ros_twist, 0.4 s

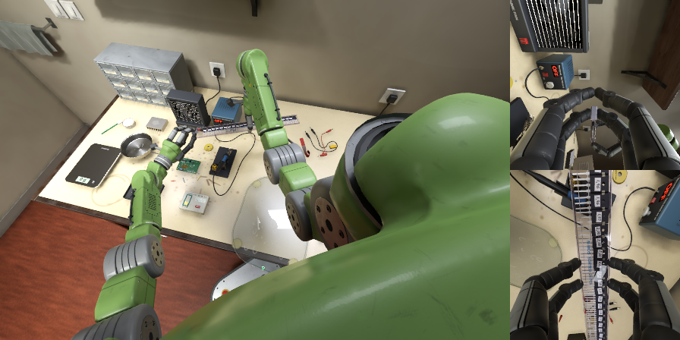R 574 -325 220, 0 0 -100, 93 -37 0, 37, tips 18 -27 146, 18 26 145, -18 26 146, -18 -27 146. L 681 -95 215, 55 -84 0, 0 0 100, 0, tips 18 5 146, 18 -8 146, -18 -10 146, -18 8 146. Head -32 60. Camera 91 -36 842, 42 -26 -87, -52 -85 0

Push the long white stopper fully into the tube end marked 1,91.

right_twist: {linear: {x: 0.000, y: 0.000, z: 0.000}, angular: {x: 0.00, y: 0.00, z: 0.00}}
right_gripper: {position: 0.022}
right_thumb: {thumb_x: 0.000, thumb_y: 0.000, thumb_z: 0.000}
right_index: {index_x: 0.000, index_y: 0.000, index_z: 0.000}
right_middle: {middle_x: 0.000, middle_y: 0.000, middle_z: 0.000}
right_ring: {ring_x: 0.000, ring_y: 0.000, ring_z: 0.000}
left_twist: {linear: {x: -0.001, y: -0.006, z: -0.001}, angular: {x: 0.00, y: 0.00, z: 0.00}}
left_gripper: {position: 0.000}
left_thumb: {thumb_x: 0.000, thumb_y: 0.000, thumb_z: 0.000}
left_index: {index_x: 0.000, index_y: 0.000, index_z: 0.000}
left_middle: {middle_x: 0.000, middle_y: 0.000, middle_z: 0.000}
left_ring: {ring_x: 0.000, ring_y: 0.000, ring_z: 0.000}
head: {pan: 0.00, tilt: 0.00}
